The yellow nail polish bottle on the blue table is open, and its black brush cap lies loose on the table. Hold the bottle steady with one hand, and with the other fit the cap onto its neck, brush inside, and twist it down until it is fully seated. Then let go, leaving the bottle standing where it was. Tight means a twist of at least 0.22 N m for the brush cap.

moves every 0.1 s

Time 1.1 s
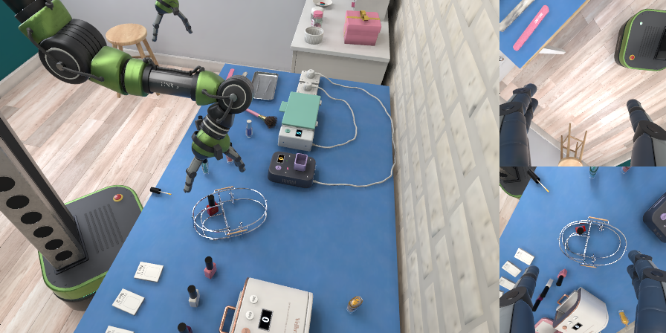C548 R479664389500600500586500551126t500425646i512574647m488574647e410591411 L423664579500600500414500449126t500575645i512426647m488426647e371571548

R499499500t500501500i500499500m500499500 L498499500t500499500i500501500m500501500
R504499498499500497500t500509500i500491500m500491500 L502498497501499499500t500491500i500509500m500509500
R512499495498501493500t500512500i500488500m500488500 L509497493503498498500t500488500i500512500m500512500
R521497490496505489500t500511500i500489500m500489500 L519495486505497496500t500489500i500511500m500511500
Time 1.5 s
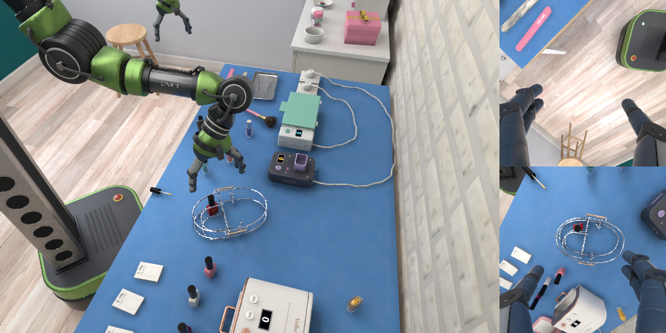C548 R482664388504600499586497551112t500435646i512564647m488564647e410591411 L425664578501600502415502448112t500566646i512436647m488436647e371571547

R528494484494510486500t500510499i500490499m500490499 L529493479506496495500t500489500i500511500m500511500
R532491480493513484500t500511500i500489500m500489500 L535491474507495494500t500489500i500511500m500511500
R535488477493515482500t500511500i500489500m500489500 L537490471508494493500t500489500i500511500m500511500
R537486477493515481500t500512500i500488500m500488500 L536490469507493493500t500489500i500511500m500511500
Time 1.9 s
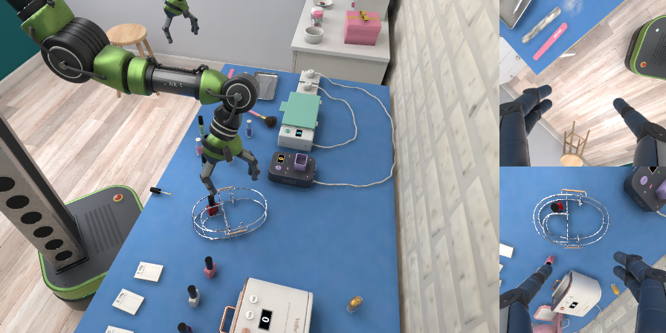C548 R493662382520597490591485539087t500447646i512551647m488551647e413590410 L436662570507599510418511444087t500553646i512449647m488449647e373572542

R537485477494515480500t500511500i500489500m500489500 L534489467506493493500t500489500i500511500m500511500
R536483477494515480500t500511500i500489500m500489500 L532488466505493493500t500489500i500511500m500511500
R535482477495515480500t500503500i500498500m500498500 L530488465505493493500t500489500i500511500m500511500
R534480477495516480500t500513498i500490499m500490499 L528488463504493493500t500488500i500512500m500512500
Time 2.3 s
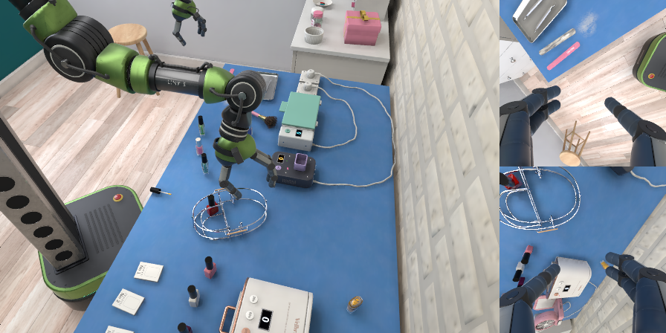C548 R505657374538590479591468525067t500458646i512541647m488541647e416588408 L447658559513598517424521438061t500540646i512461647m488461647e375572535

R533479476495516480500t500502500i500498500m500498500 L527487461504493493500t500488500i500512500m500512500
R532478476496516480500t500513498i500489499m500489499 L525487460503494493500t500496500i500503500m500503500
R530477476497516480500t500498500i500500501m500500501 L523487459502494494500t500491498i500507499m500507499
R528476476498516480500t500498500i500501500m500501500 L520487458501493494500t500495500i500505500m500505500
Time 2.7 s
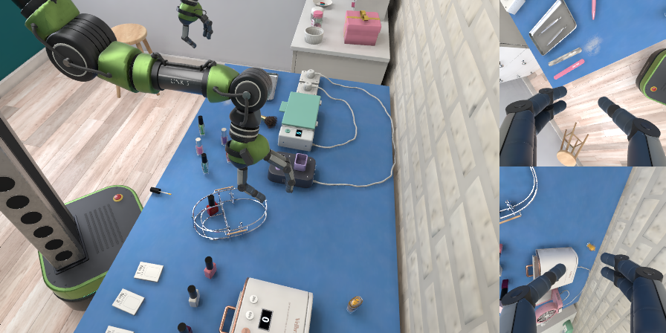C548 R515651367550581469586451513050t500467645i512534646m488534646e418586406 L455655548517596521429527435046t500531646i512469647m488469647e376573528

R527475476498516480500 L519486457501493494500t500491498i500507499m500507499
R526474476498517480500 L517486456500493495500t500482494i500514496m500514496
R524473476499517481500 L515486456500493495500t500495499i500504499m500504499
R523472476500517481500 L513486455499493495500t500505502i500498501m500498501
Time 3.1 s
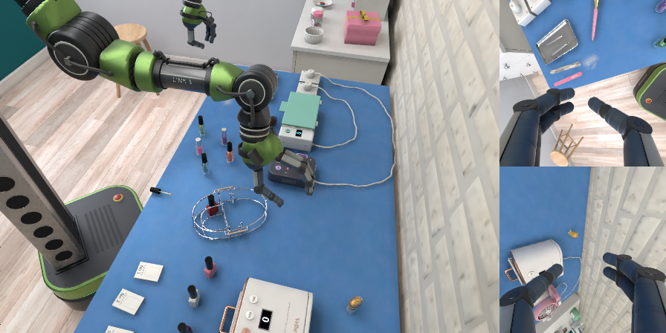C548 R525642358560567456574432497058t500462645i512538647m488538647e421584404 L462650533521595524437532429021t500518643i512480645m488480645e377574522

R522472476500516481500 L511486455499494495500
R520472476501516480500 L509486454498494496500t500507502
R518472476501516480500 L507486454498494497500
R517471476502517480500 L505486453498494497500
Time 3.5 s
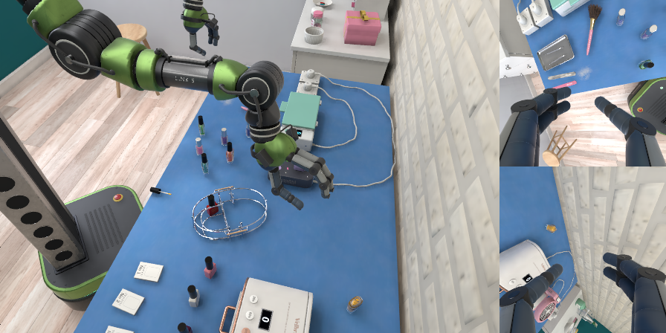C548 R533633350564554445556418485059t500462645i512538647m488538647e423582402 L466646518523594524444533424035t500526645i512475647m488475647e377575516

R516471477502517480500 L503486453497494497500
R514471478503516480500 L501486453497494498500
R513471478503516481500 L500486453497494498500
R512470477504516481500 L498486453497494498500
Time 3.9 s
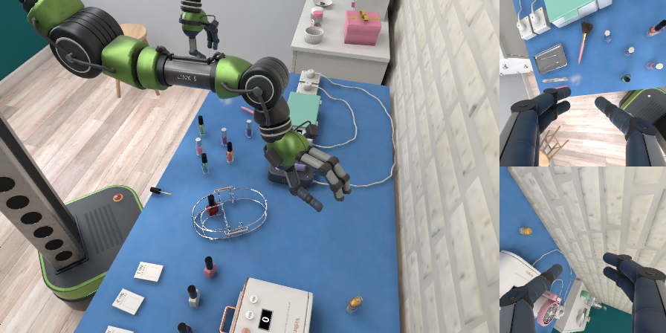C548 R537625344563544436537410475059t500462645i512538647m488538647e425580400 L467642505524594523449533420035t500527645i512475647m488475647e376576510

R511471477505516480500 L496486453496494499500
R509472478505515480500 L494486453496495499500
R508471478505515480500 L493486453496495499500
R508471479506515480500 L491486454496495500500
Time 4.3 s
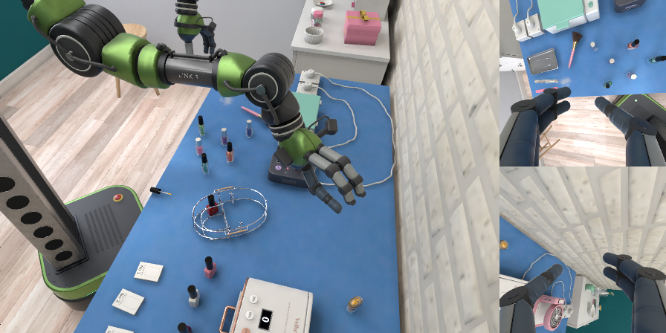C548 R541615335559533426508407465059t500462645i512538647m488538647e427578398 L466638488524595521455530416035t500527645i512475647m488475647e375577504

R507472479506515480500 L489486454495495500500
R506473479507515481500 L488486454495496501500
R505473479507514481500 L486487455495496501500
R504473480508514480500 L484487455495496501500
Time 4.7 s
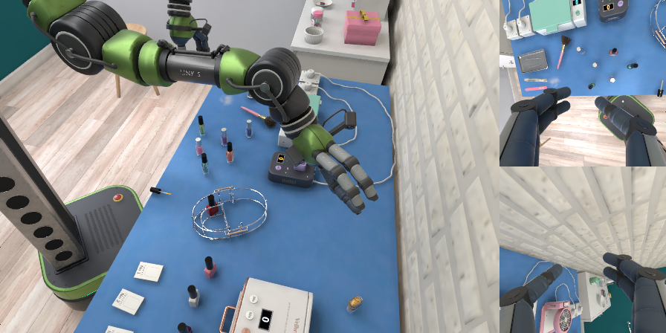C548 R544607328553527420482411458059t500462645i512538647m488538647e429575395 L463634473522596517459525412035t500527645i512475647m488475647e373577499

R503474481508514480500 L483487455495496502500
R503473481508513480500 L481486456495496502500
R503474481509513480500 L480486457495497503500
R502475482509513480500 L479486458496497503500
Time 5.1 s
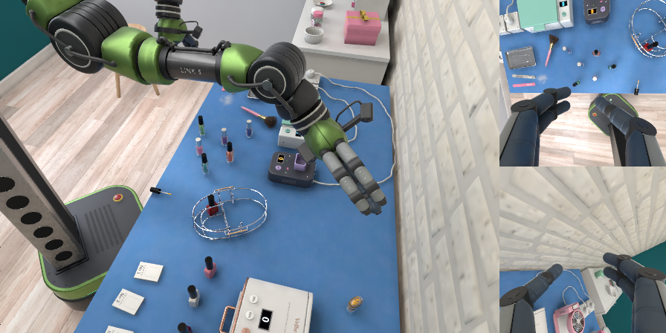C548 R545599322546525415457422455059t500462645i512538647m488538647e431573393 L457630459519597513462520410035t500527645i512475647m488475647e371578494

R502475482510512480500 L478486458496497503500
R502475483510512480500 L477486458496497503500
R501476483510511480500 L475487459495497504500
R501477484511511480500 L474487460495497504500
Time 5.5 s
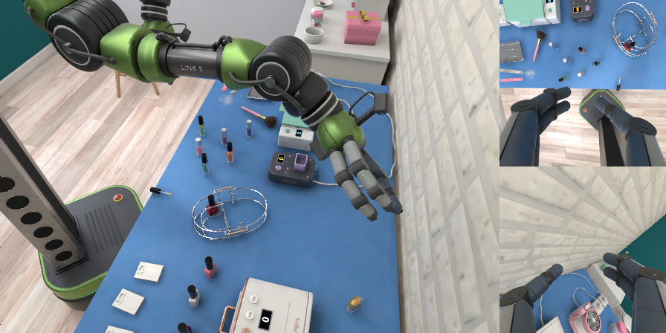C548 R546593316540525412438436454059t500462645i512538647m488538647e432570391 L451626447516598510465515408035t500527645i512475647m488475647e368579490

R501476484511511479500 L472487461496498504500
R501476484511510479500 L471486462496498504500
R501477485511510479500 L470486463496498505500
R501477486512509479500 L469486464496498505500
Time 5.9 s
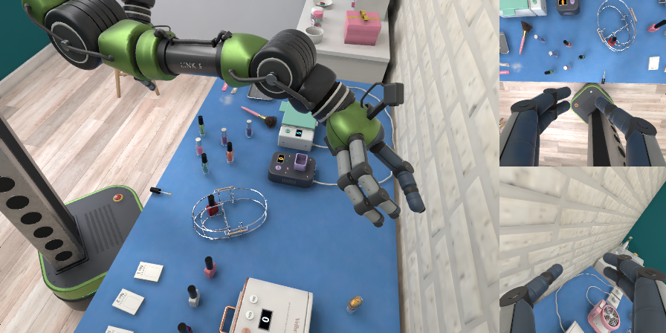C548 R547585311535528411419461456059t500462645i512538647m488538647e434568388 L442622433510599506467509406035t500527645i512475647m488475647e366579485

R501476486512508479500 L468486465496498506500
R501476486512508479500 L467486466496499506500
R502477486512508479500 L465486467497499506500
R502479488511507481500 L468487471497499505500
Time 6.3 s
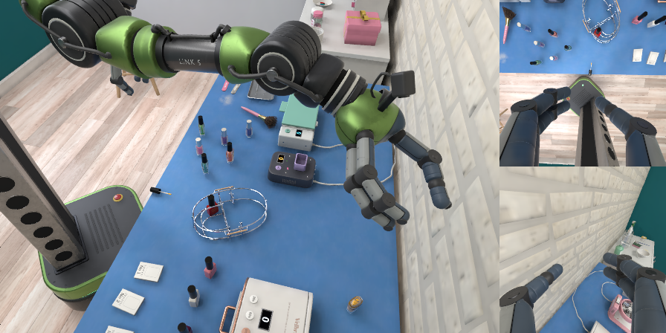C548 R548578306534532412409487460059t500462645i512538647m488538647e435566386 L431617422504600502468503405035t500527645i512475647m488475647e363580482

R501482491509505485500 L473490476498499504500
R500488495506503490500 L482493484498500503500
L489496492
L495498497499500501500
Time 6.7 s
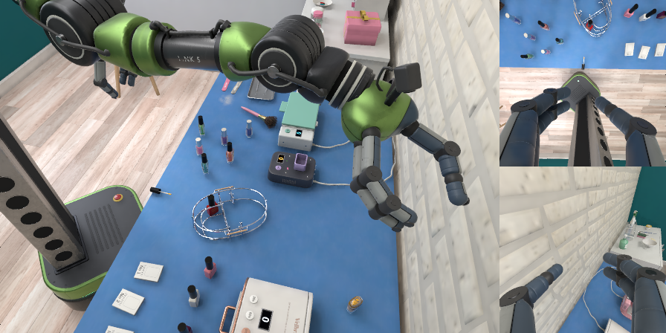C548 R549575304534534413407499463059t500462645i512538647m488538647e436564384 L426615417500600500468500405035t500527645i512475647m488475647e361580480

R498497500
R498497500500500499500 L498499500
hold
hold
hold
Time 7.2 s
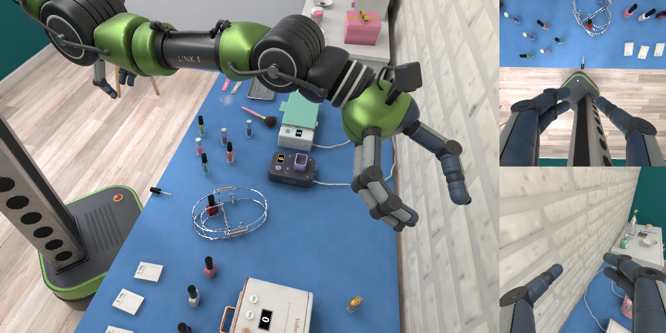C548 R549575304535534413407500463059t500462645i512538647m488538647e435564384 L426615416500600500468500405035t500527645i512475647m488475647e361580480

R497499501 L498499501
R496498501 L497499501
R495497502
L497499501
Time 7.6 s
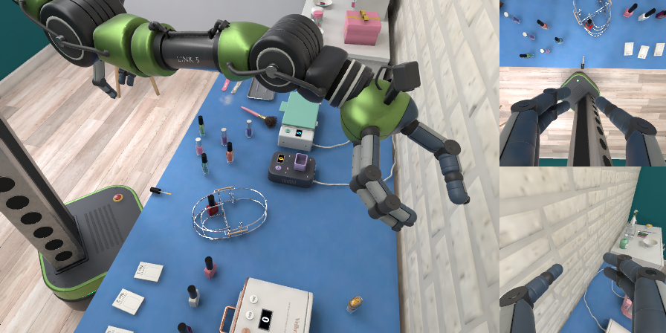C548 R549575304535534413407500463059t500462645i512538647m488538647e435564384 L426615417500600500468500405035t500527645i512475647m488475647e361581480

hold
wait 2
R498499500
R498501500 L498501501
R498504500e502503499 L498505501e502504499
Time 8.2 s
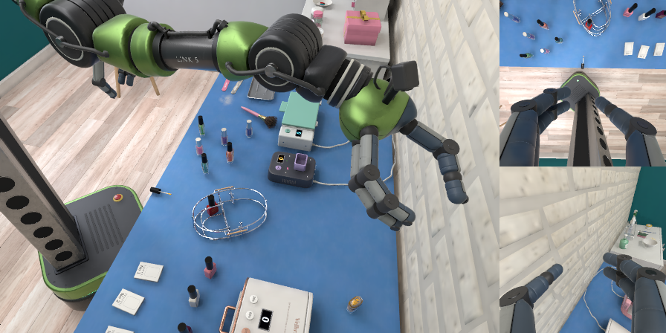C548 R549574304535534413407500463059t500462645i512538647m488538647e435565384 L425615417500600500468500405035t500527645i512475647m488475647e360581480

R498509501e502508499 L498510501e502509499
R498514501e502515499 L498515501e502515498
R498519501e502519499 L498520500e502520498
R498524501e502523499 L499525500e502523498
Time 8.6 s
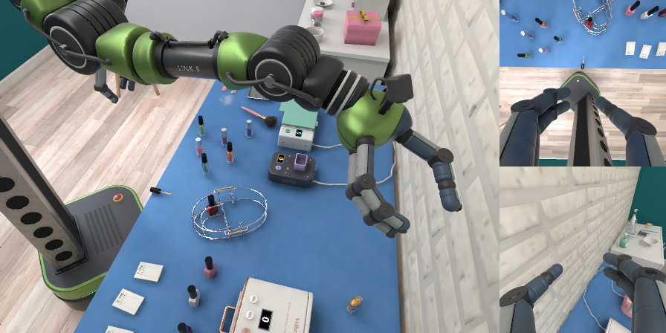C548 R548579304535534413407500463059t500462645i512538647m488538647e435569384 L425620417500600500468500405035t500527645i512475647m488475647e360585480

R498529500e502525499 L499530500e502526499
R498532500e501526499 L498532500e501527499
R498531500e502526499 L498532501e501527499
R498529501e502526499 L498530501e501527499
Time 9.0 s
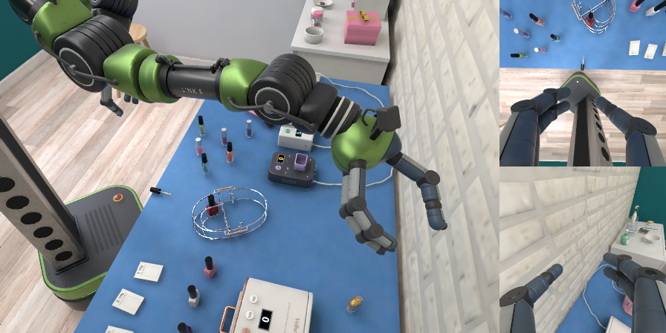C548 R549589304535534413407500463059t500462645i512538647m488538647e435578384 L425630417500600500468500405035t500527645i512475647m488475647e360594480

R498527501e502526499 L498528501e502527499
R498527501e502526499 L498527501e502527499
R498527501e502526499 L498528500e502527499
R498528501e502526499 L498529500e502527499
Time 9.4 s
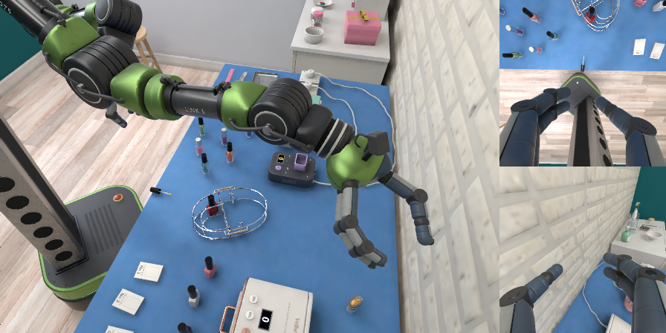C548 R549598304535534413407500463059t500462645i512538647m488538647e435587384 L425639417500600500468500405035t500527645i512475647m488475647e360603480

R498527501e502526499 L499528500e502526498
R498527500e502526499 L499528501e502526499
R498526500e502526499 L499527501e502526499
R498526500e502526499 L498527501e502527499
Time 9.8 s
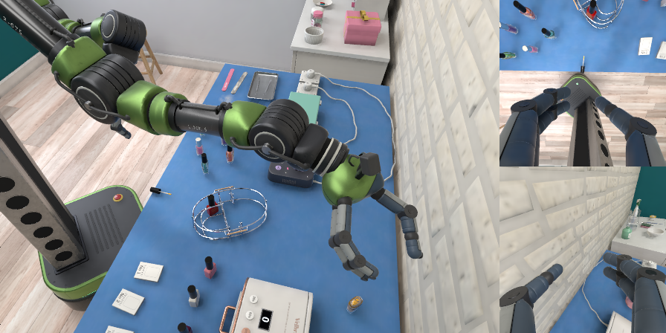C548 R549608304535534413407500463059t500462645i512538647m488538647e435596384 L425648417500600500468500405035t500527645i512475647m488475647e360612480

R498527501e502526499 L498528500e502527499
R498526501e501526499 L498527500e502527499
R498528501e501526499 L498529500e502527499
R498527501e501526499 L499528500e502527499
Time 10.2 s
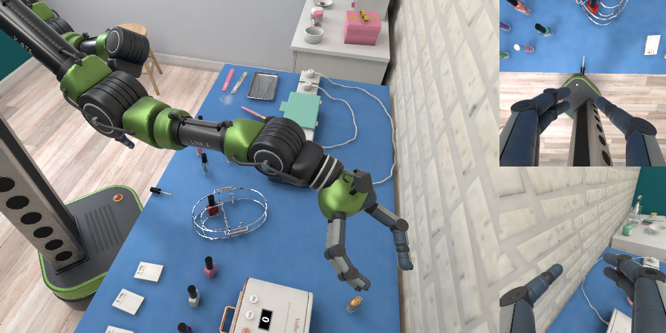C548 R549616304535534413407500463059t500462645i512538647m488538647e435605384 L425657417500600500468500405035t500527645i512475647m488475647e360621480

R498526500e502526499 L499527501e502527499
R498527500e502526499 L499527501e502527499
R498527500e501526499 L498528501e502527499
R498527501e501526499 L498527500e502527499
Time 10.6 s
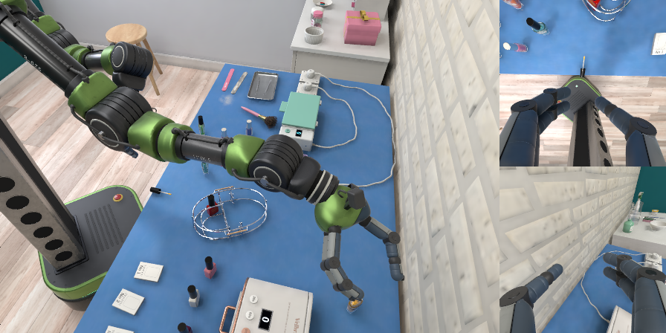C548 R549626304535534413407500463059t500462645i512538647m488538647e435614384 L425666417500600500468500405035t500527645i512475647m488475647e360630480

R498526501e501526499 L498527500e502527499
R498526501e501526499 L499527500e502527499
R498526501e502526499 L499527500e502527499
R498527500e501526499 L499528501e502527499
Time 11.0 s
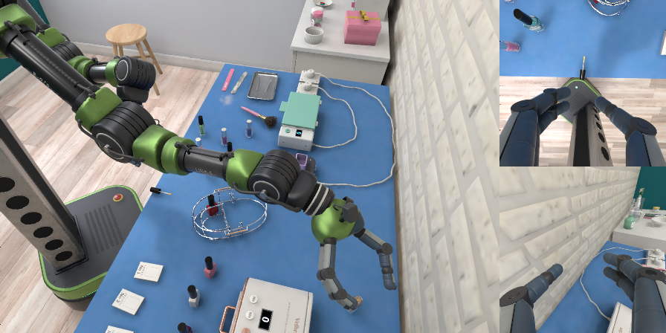C548 R548635304535534413407500463059t500462645i512538647m488538647e435623384 L425675417500600500468500405035t500527645i512475647m488475647e360639480

R498527500e501526499 L498528501e502527499
R498527500e502526499 L498528501e502527499
R498526501e502526499 L498527500e502527499
R498526501e502526499 L499527500e502527499
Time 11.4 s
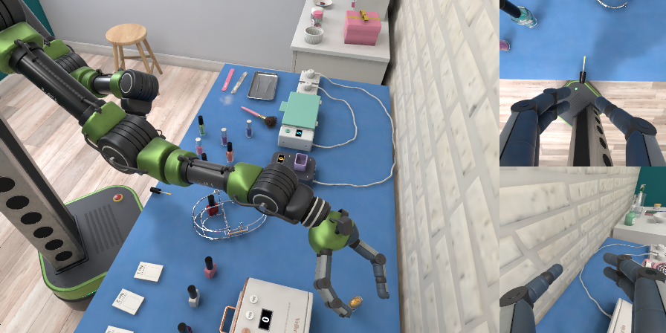C548 R548644304535534413407500463059t500462645i512538647m488538647e435632384 L425684417500600500468500405035t500527645i512475647m488475647e360649480

R498526501e502526499 L499527500e502527499
R498524501e502526499 L499525500e502526499
R498520500e502525499 L499521501e503525498
R498516500e502520499 L499516501e503520498
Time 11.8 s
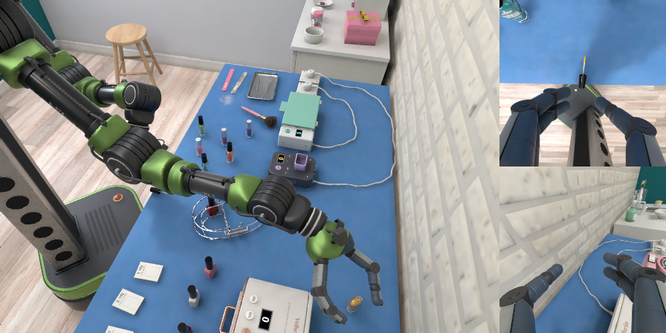C548 R548652304535534413407500463059t500462645i512538647m488538647e435641384 L425693417500600500468500405035t500527645i512475647m488475647e360657480

R498510500e502513499 L498511501e502514498
L498506500
hold
hold
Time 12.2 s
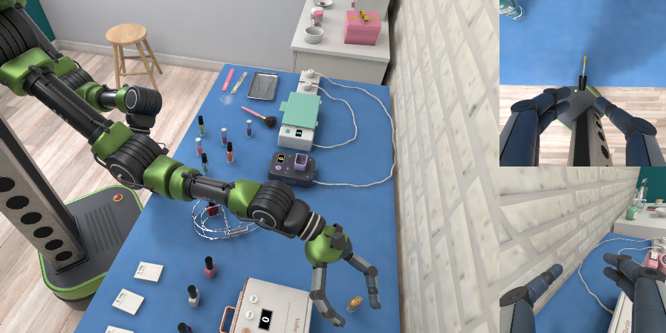C548 R548655304535534413407500463059t500462645i512538647m488538647e435645384 L425695417500600500468500405035t500527645i512475647m488475647e360661480

hold
R499500501
hold
hold
hold
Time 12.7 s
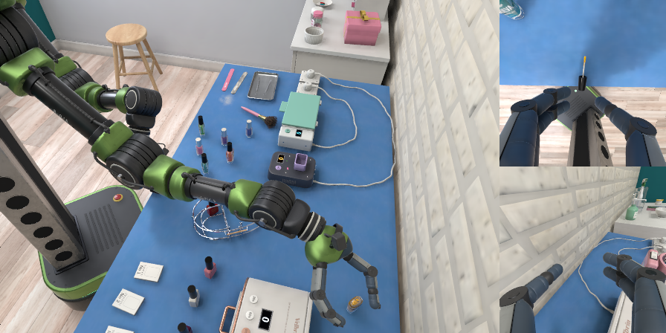C548 R548655304535534413407500463059t500462645i512538647m488538647e435645384 L425696417500600500468500405035t500527645i512475647m488475647e360661480

hold
L501505500
L502512500500501500500t500496499i500503499m500503499
L502522500t500499500i500501500m500501500
L502529500t500495499i500504499m500504499
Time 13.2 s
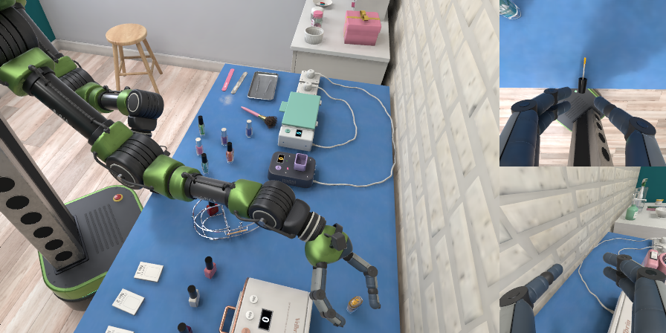C548 R548655304535534413407500463059t500462645i512538647m488538647e435645384 L426698417500600500468500405032t500525645i512476646m488476646e361661480

L501534500t500501500i500499500m500499500
L500535500t500501500i500500501m500500501
L499530500i500499501m500499501
L498523501
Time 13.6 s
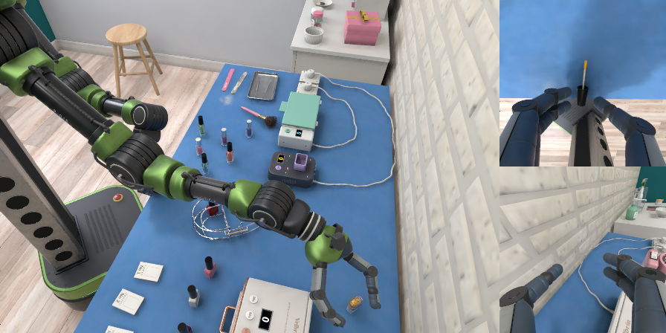C548 R548655304535534413407500463059t500462645i512538647m488538647e435645384 L427709416500600500467500406032t500525645i512476647m488476647e360662480

L498514501
hold
hold
L499502500
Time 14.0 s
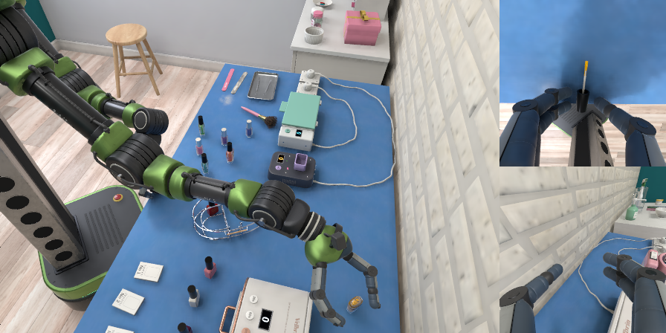C548 R548655304535534413407500463059t500462645i512538647m488538647e435645384 L426712416500600500467500405032t500525645i512476647m488476647e360662481

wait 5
Lt500500501
hold
Lt500498501i500503500m500503500
Lt500490500i500511500m500511500
Lt500491497i500507498m500507498
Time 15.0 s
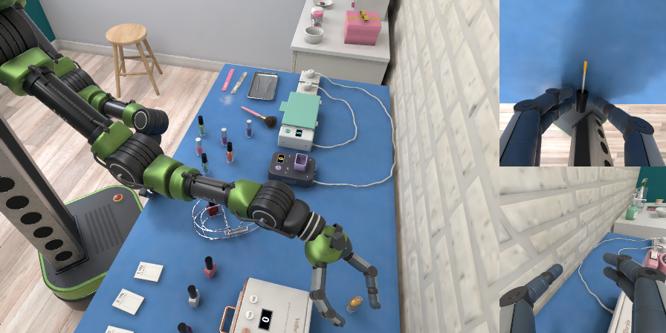C548 R548655304535534413407500463059t500462645i512538647m488538647e435645384 L426712416500600500467500406030t500524646i512477647m488477647e360662480

Lt500480492i500515495m500515495
Lt500473486i500521491m500521491
Lt500477489
Lt500480491
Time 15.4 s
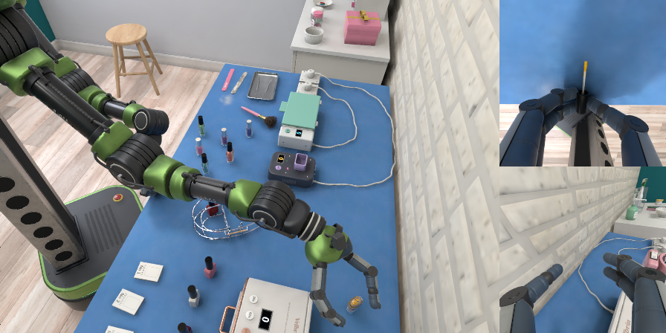C548 R548655304535534413407500463059t500462645i512538647m488538647e435645384 L427713416500600500467500406011t500513642i512485645m488485645e360662481

hold
hold
hold
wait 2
R499498501 L499488500
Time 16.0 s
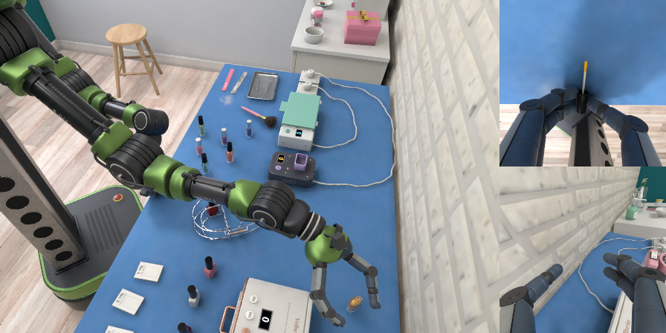C548 R548655304535534413407500463059t500462645i512538647m488538647e435645384 L427713416500600500467500406011t500514643i512485645m488486645e360662480

R499498502 L500474501499501499500
R500498504 L507455504498503495500
R501498505500499500500 L513444508497505490500
R501498506 L521444511496508485500
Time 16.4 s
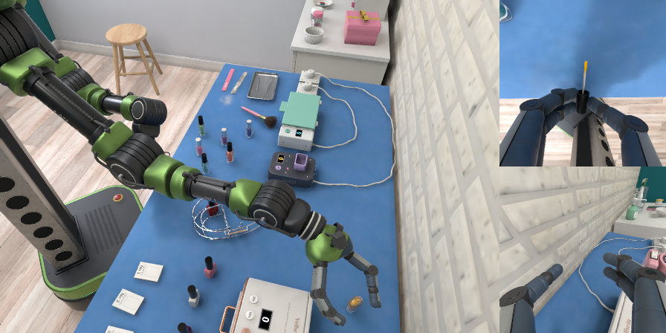C548 R549655305535534413407500463059t500462645i512538647m488538647e435645385 L429702417505600498465500406011t500514643i512485645m488486645e360662481

R502499506 L526450513495510482500
R502499506500499500500 L530458513494511480500
R502499506 L531463513494511478500
R502498506 L531466514495511478500
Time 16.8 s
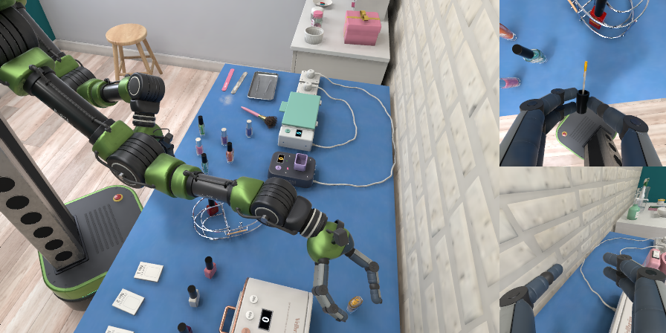C548 R550655306536534413407500462059t500462645i512538647m488538647e436645385 L438687421525596490455503411011t500514643i512485645m488486645e362662483

R501498506500499500500 L530467514495511477500
R501498506 L529468515496511477500
R501499506 L528468515496511476500
R502499506500499500500 L526467515497511476500
